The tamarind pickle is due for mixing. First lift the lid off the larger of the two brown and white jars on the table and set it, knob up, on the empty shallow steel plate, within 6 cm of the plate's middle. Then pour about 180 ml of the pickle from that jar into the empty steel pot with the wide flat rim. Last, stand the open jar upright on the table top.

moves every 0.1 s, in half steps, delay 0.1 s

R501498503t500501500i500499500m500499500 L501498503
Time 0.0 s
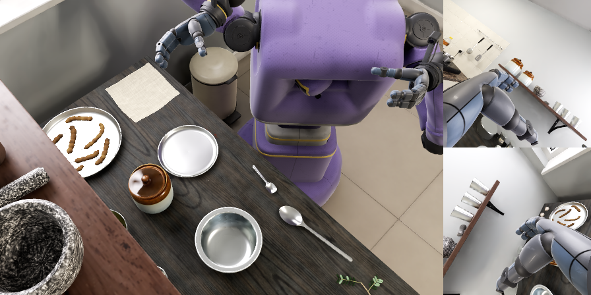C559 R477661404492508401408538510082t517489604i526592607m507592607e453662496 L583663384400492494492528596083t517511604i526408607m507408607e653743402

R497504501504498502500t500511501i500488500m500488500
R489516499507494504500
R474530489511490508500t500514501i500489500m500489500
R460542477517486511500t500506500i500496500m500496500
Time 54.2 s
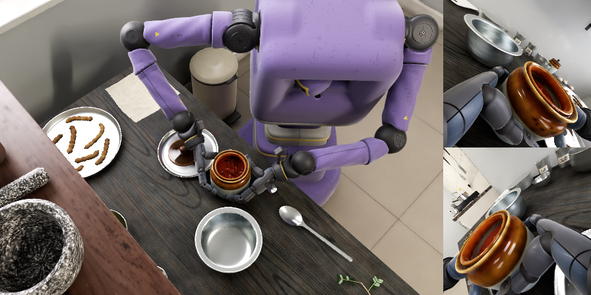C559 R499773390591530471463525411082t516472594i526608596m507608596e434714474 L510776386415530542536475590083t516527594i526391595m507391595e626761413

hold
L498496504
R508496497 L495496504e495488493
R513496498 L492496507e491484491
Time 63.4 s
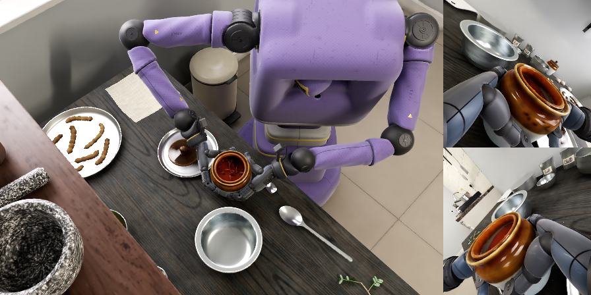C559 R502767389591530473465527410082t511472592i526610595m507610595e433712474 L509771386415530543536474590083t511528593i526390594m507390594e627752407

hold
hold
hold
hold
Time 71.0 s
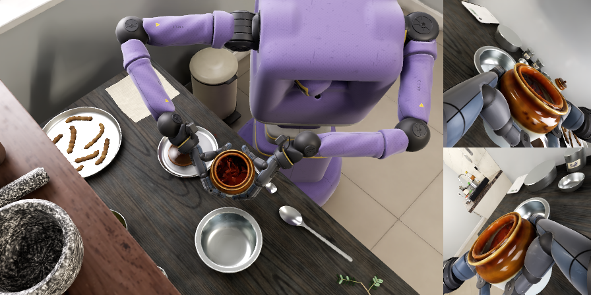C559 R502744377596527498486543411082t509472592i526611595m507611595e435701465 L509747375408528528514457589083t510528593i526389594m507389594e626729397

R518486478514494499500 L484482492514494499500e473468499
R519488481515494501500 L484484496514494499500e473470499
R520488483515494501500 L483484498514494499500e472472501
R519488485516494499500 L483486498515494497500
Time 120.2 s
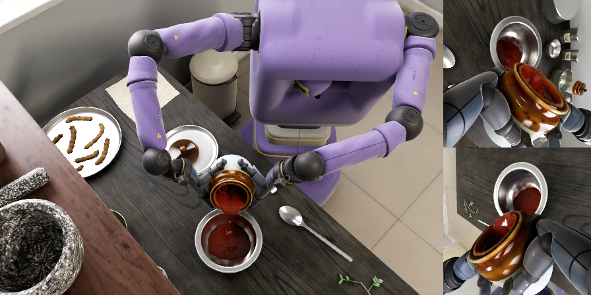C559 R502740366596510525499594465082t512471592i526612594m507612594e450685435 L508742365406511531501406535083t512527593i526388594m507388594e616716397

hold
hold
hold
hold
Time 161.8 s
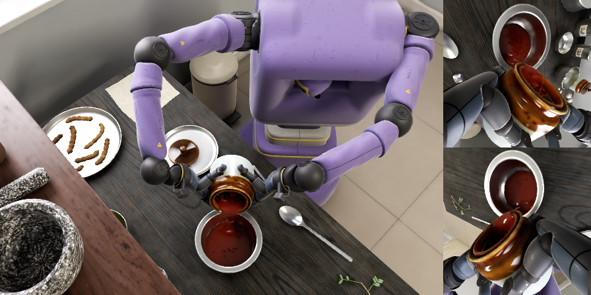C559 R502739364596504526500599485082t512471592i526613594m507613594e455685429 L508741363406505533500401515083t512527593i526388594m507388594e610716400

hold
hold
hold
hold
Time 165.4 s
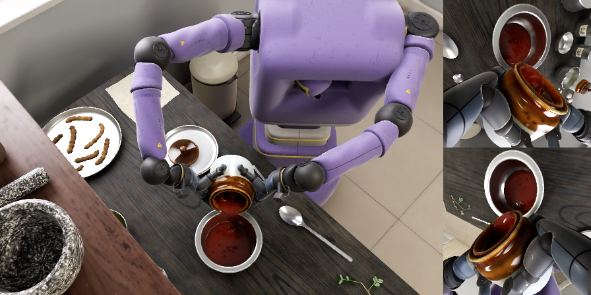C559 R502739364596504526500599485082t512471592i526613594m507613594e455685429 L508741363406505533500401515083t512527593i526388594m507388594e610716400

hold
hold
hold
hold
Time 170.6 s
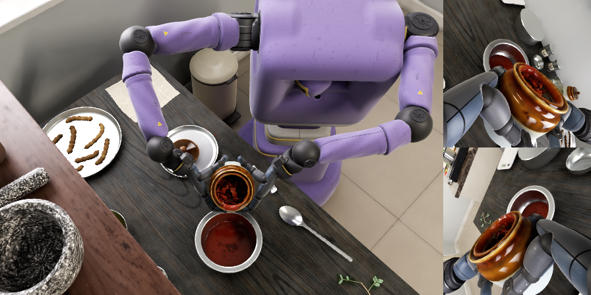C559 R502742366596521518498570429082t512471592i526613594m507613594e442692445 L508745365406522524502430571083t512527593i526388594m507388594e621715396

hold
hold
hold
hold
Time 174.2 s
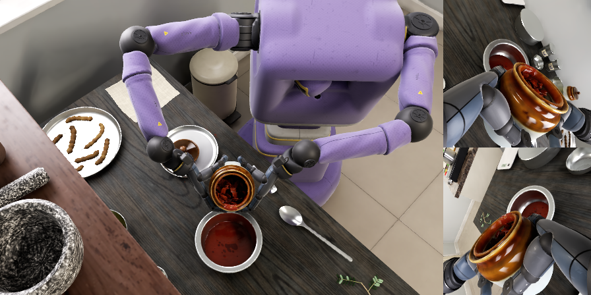C559 R502742366596521518498570429082t512471592i526613594m507613594e442692445 L508745365406522524502430571083t512527593i526388594m507388594e621715396

hold
hold
hold
hold
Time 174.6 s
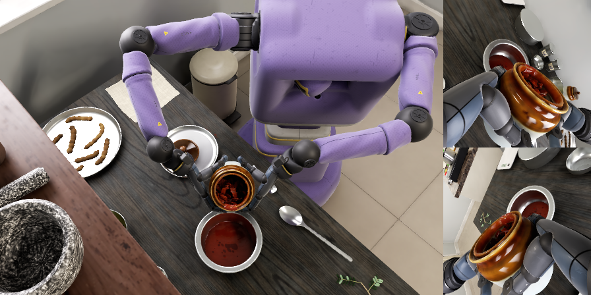C559 R502742366596521518498570429082t512471592i526613594m507613594e442692445 L508745365406522524502430571083t512527593i526388594m507388594e621715396

hold
hold
hold
hold
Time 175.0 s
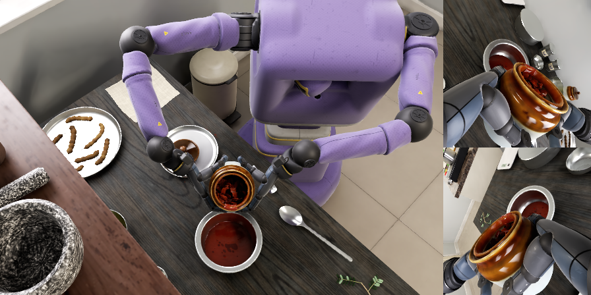C559 R502742366596521518498570429082t512471592i526613594m507613594e442692445 L508745365406522524502430571083t512527593i526388594m507388594e621715396

hold
hold
hold
hold
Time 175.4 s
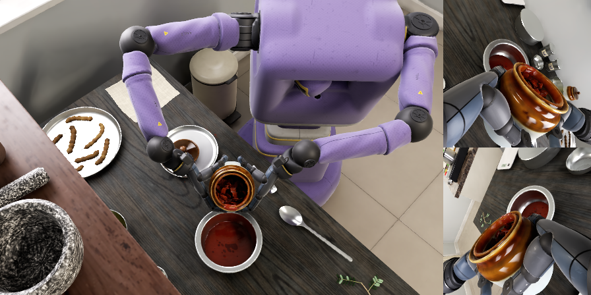C559 R502742366596521518498570429082t512471592i526613594m507613594e442692445 L508745365406522524502430571083t512527593i526388594m507388594e621715396

hold
hold
hold
hold
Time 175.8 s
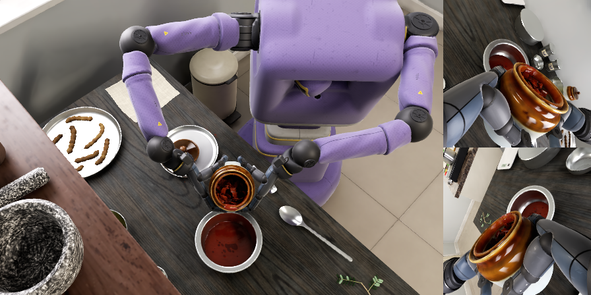C559 R502742366596521518498570429082t512471592i526613594m507613594e442692445 L508745365406522524502430571083t512527593i526388594m507388594e621715396

hold
hold
hold
R520490506496500503500 L485488515496502500500
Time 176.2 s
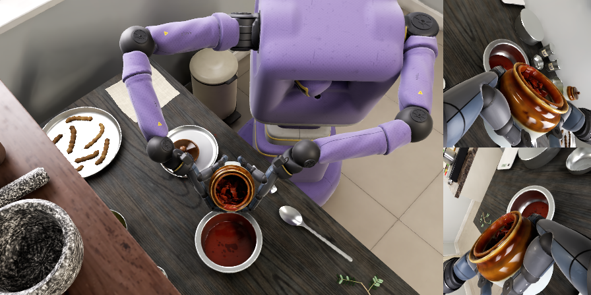C559 R502742366596521518498570429082t512471592i526613594m507613594e442692445 L508745365406522524502430571083t512527593i526388594m507388594e621715396

R519490510492502503500 L485488519493504501500
R519490515487502502500 L486488522487506502500
R520490517485504503500 L487488525483508502500e489508503
R521492520480506503500 L487488529481508501500e492518503
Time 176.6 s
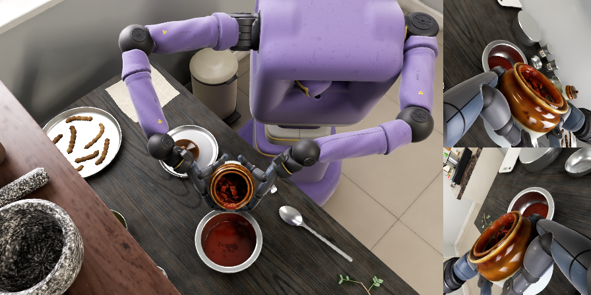C559 R502742368596522515496566425082t512471592i526613594m507613594e441693448 L508745366406523525504434575083t512527593i526388594m507388594e622715396

R521492525478508504500 L487488534478510502500e494516503
R519494528477508506500 L485490537476512503500
R517492532477510506500 L485490542475512505500
R515498535477512506500 L486494544475514505500
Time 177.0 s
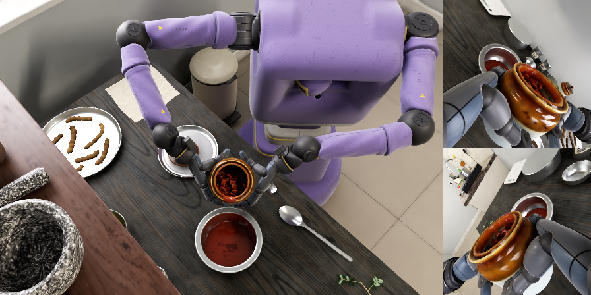C559 R502742372596526506491554416082t512471592i526612594m507612594e437696457 L509746370407526526509446584083t512527593i526388594m507388594e624718395

R515500535477512506500 L484494543478514504500
R514500530481510506500 L483494541482512504500
R514498525486508506500 L484494539485512503500
R515496524488508505500 L482494538486510504500
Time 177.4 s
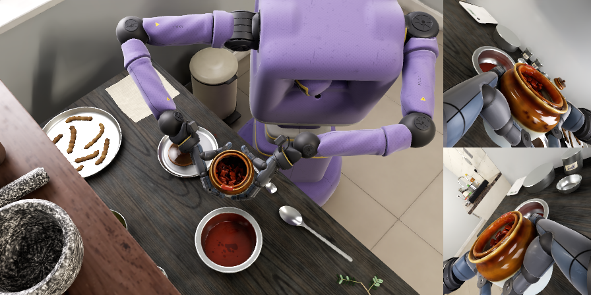C559 R502744378596529493481538410082t512471591i526612594m507612594e434704469 L509748376409528530518461590083t512527593i526388593m507388593e626723396

R513498527486508504500 L481494540486510506500
R511502531484510505500 L479498543484514505500e485526508
R509506534483512507500 L477502547482514504500e484532509
R506516535483514507500 L477512549481516506500e480538512
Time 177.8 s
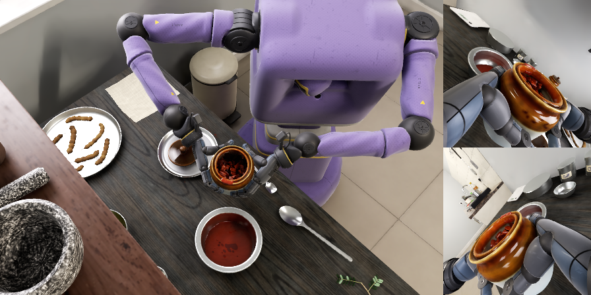C559 R503746382594529485476530408082t511471591i526612594m507612594e434704472 L509749379410529532523470592083t511527593i526387593m507387593e627727396

R505528534481514506500 L476522546481516506500e480546517
R506540528483512507500 L476534541484514505500e479556523
R505548521486508506500 L476542533486512504500e477562526
R507550513491506504500 L479544527489510503500e475552525
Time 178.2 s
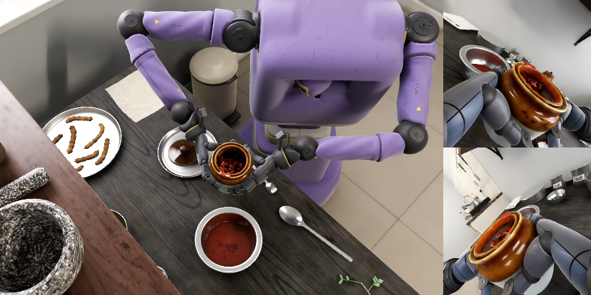C559 R503753386591530473466518408082t511471591i526612594m507612594e434705476 L508757384412530536532482593083t511527593i526387593m507387593e628737399

R509546509495504502500 L481540524e476542524
R511538506 L482530522496504503500e477534522
R510530503 L483524520e476526519
R511522501 L483514518e477514513
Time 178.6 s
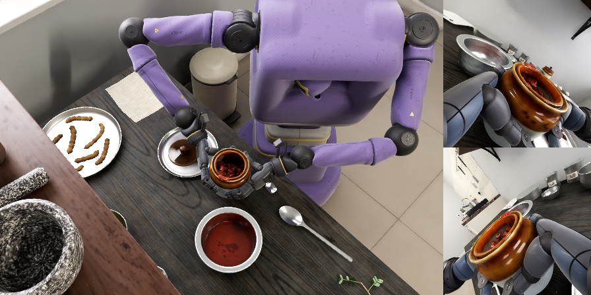C559 R502764388590530469463514408082t511471591i526612594m507612594e433712474 L508768385413531538536487592083t511528593i526388593m507388593e627748404

R511514501 L483506518e479508509
R511506501 L483500518e481504506
R511502501 L483496518e481502506
R513502500 L483494518e481504506
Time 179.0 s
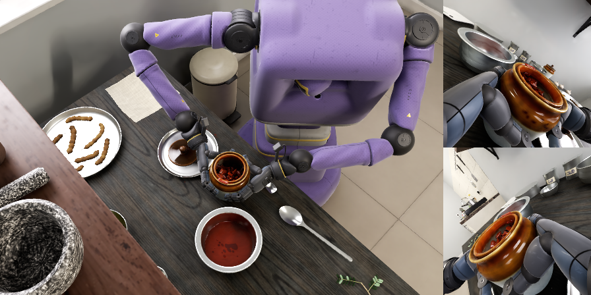C559 R502769388590530468463514408082t511471591i526612594m507612594e434715474 L507773386413531538536487592083t512528593i526388593m507388593e626751406

R513500500 L484494517e483506507
R512500499 L484494517e482508509
R512500499 L484494517e482508509
Le483504507
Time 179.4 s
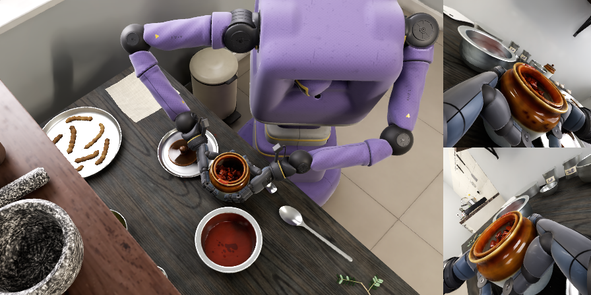C559 R502770388590530468463513408082t511471591i526612594m507612594e434716473 L507774386413530538536487592083t512528593i526388593m507388593e626752407

L484494517500502500500
hold
R513498498500500500500
hold
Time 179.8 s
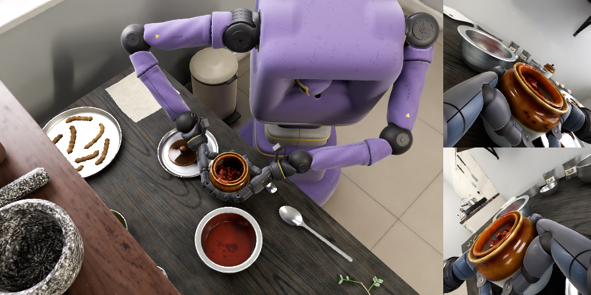C559 R502770388590530468463513408082t512471591i526612594m507612594e434716473 L507774386413531538536487592083t512528593i526388593m507388593e626752407

hold
hold
hold
hold
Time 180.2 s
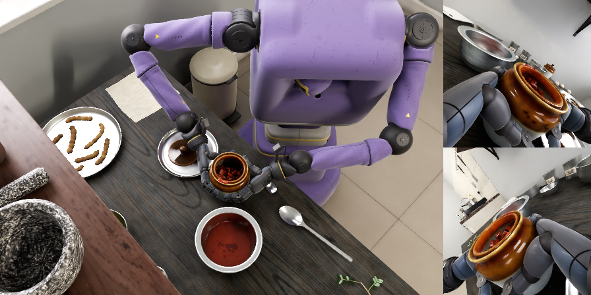C559 R502770388590530468463512408082t512471591i526612594m507612594e434717473 L508774386413531538536487592083t512528593i526388593m507388593e626752407

hold
hold
hold
hold
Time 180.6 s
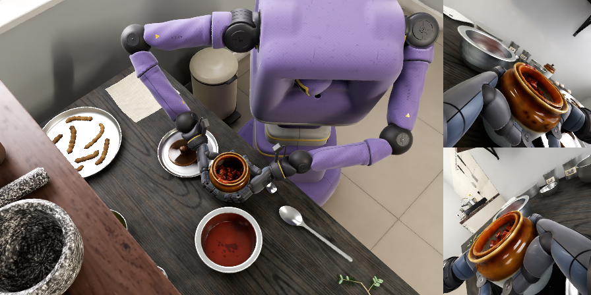C559 R502770388590530468463512408082t512471591i526612594m507612594e434717473 L508774386413531538536487592083t512528593i526388593m507388593e626752407

hold
hold
hold
hold
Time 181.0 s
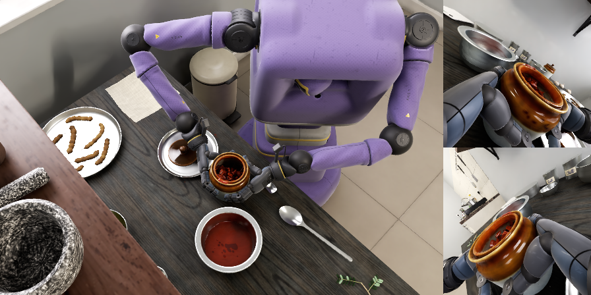C559 R502770388590530468463512408082t512471591i526612594m507612594e434717473 L508774386413531538536487592083t512528593i526388593m507388593e626752407

R506498501t503503503i500495503m500496502 L488492514t503497503i500504503m500503502
R503498504t501501501i500499501m500499501 L493492512t501499501i500501501m500501501
R498496504t500499499i500502499m500502499 L500494509t500501499i500498499m500498499
R493496505t500499498i500502498m500502498 L504494505t501502498i500499498m500499498
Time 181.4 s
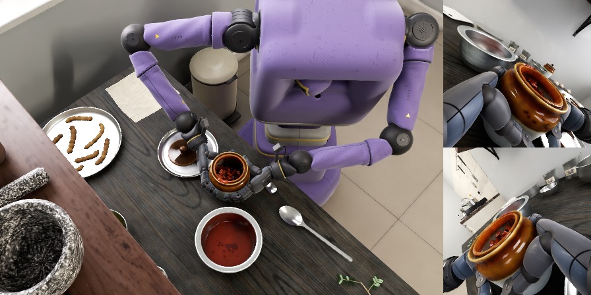C559 R501770389590530468463512408082t512471592i526613594m507613594e434716474 L508774386413531539537487592083t512528593i526387593m507387593e626752407

R486496506 L512494499
R480496508 L521494495
R473490513t501499500i500501499m500501499 L532490490
R464478517t503499500i500499499m500499499 L539480487498500499500t502501499
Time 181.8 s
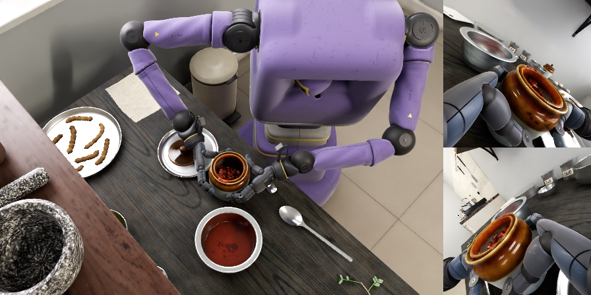C559 R498770390590530468463513408082t512470590i526615592m507615592e433713474 L510773386413530539537487592083t513529592i526386592m507386592e628752406

R456462520502500505500t504499500i500499500m500499500 L547464484496500495500t503501499
R453446520502500513500 L550448483494500490500t503501499
R464424517504498522500t502500500i500499501m500499501e518398530 L543426487490502481500
R473406513506498531500 L531410492483504473500t502501500
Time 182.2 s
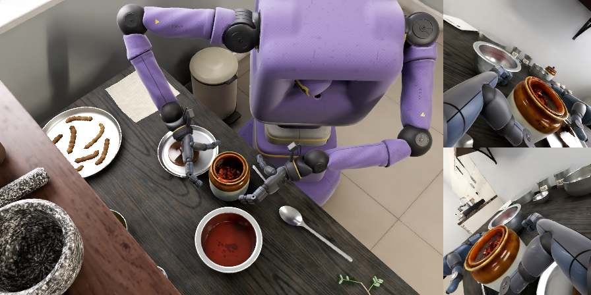C559 R489763393588535468462512408082t515469590i526614592m507614592e434698478 L519766382414535538536488592083t515530591i526387591m507387591e638745402

R477400510506498535500 L526404493479504471500i500501501m500501501
R478402511506498535500t501500500 L525406495480502469500
R484414509505498530500 L522420496483502473500t500500499
R487430507505496525500 L517432498484502478500
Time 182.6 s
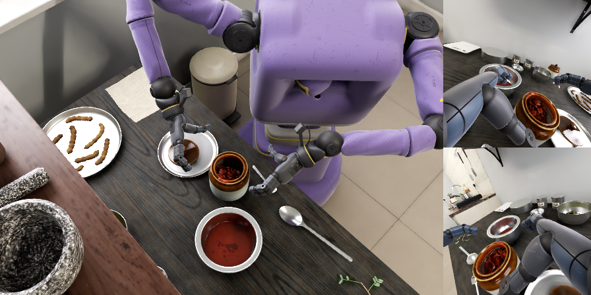C559 R482742396575560472461506408082t517469590i526613592m507613592e449664485 L526745379426559533536494593083t517531591i526387592m507387592e641713394

R493450505504496518500e559430491 L513450498490502485500
R495464504502498513500e533464502 L507464499494502490500
R498480504e512486502 L504482502497500494500
Re504496497 L503492504
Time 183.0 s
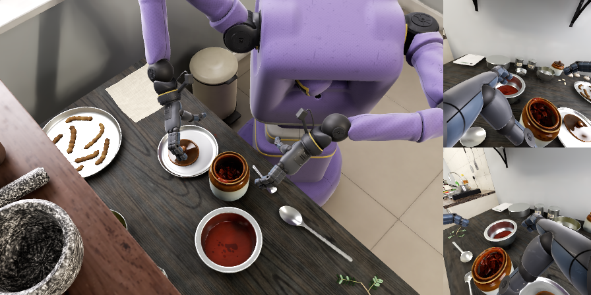C559 R480733397568569475462504408082t517469590i526613592m507613592e458654485 L528736378433569529537496593083t517531590i526387592m507387592e641704394

hold
hold
hold
hold
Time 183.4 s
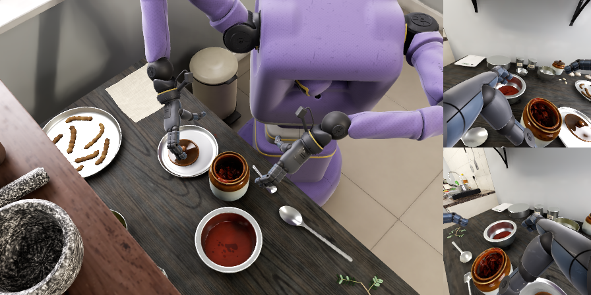C559 R480733397568569475462504407082t517469590i526613592m507613592e459654485 L528736378434569529537496593083t517531590i526387592m507387592e641703394

hold
L502498501
hold
hold
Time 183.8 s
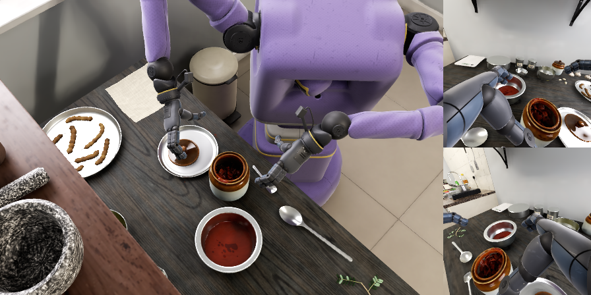C559 R480733397568569475462504407082t517469590i526613592m507613592e459654485 L528736378434569529537496593083t517531590i526387592m507387592e641703394

hold
hold
hold
hold
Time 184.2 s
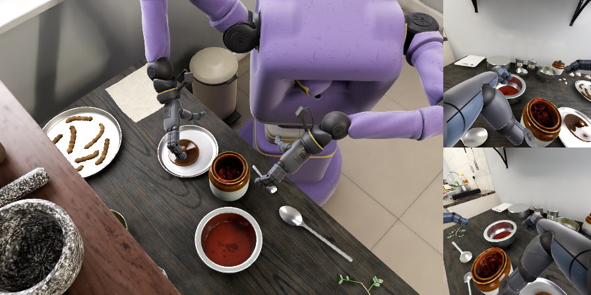C559 R480733397568569475462504407082t517469590i526613592m507613592e459654485 L528736378434569529537496593083t517531590i526387592m507387592e641703394

hold
hold
hold
hold
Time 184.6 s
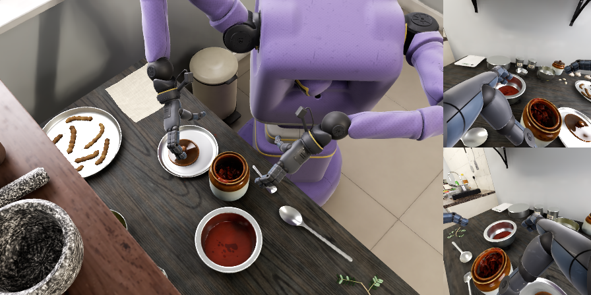C559 R480733397568569475462504407082t517469590i526613592m507613592e459654485 L528736378434569529537496593083t517531590i526387592m507387592e641703394

hold
hold
hold
hold
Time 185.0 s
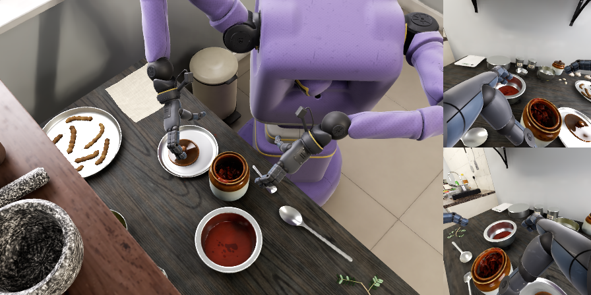C559 R480733397568569475462504407082t517469590i526613592m507613592e459654485 L528736378434569529537496593083t517531590i526387592m507387592e641703394

hold
hold
hold
hold
